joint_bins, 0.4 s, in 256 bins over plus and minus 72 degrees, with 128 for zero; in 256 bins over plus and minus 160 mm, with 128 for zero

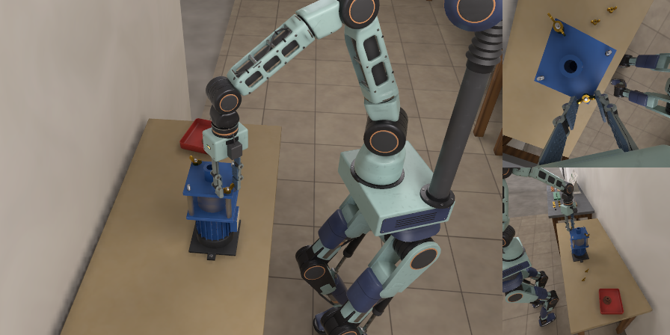R joints 31 16 35 110 -11 58 79, 459 -4 270, 0 0 -100, -94 -34 0, 40. Torso joints 357. Base. Camera 649 969 1212, -19 -72 -66, -97 25 0

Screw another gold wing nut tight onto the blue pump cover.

117 127 115 127 132 128 209 53 128 128 128 128
